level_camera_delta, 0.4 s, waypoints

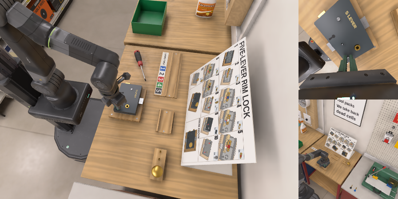R -172 716 351, 0 100 -1, 76 -1 -64, 7. Base. Camera 1672, -3 88 47, 100 4 0

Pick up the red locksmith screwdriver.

R500497502500498500515 B500500500
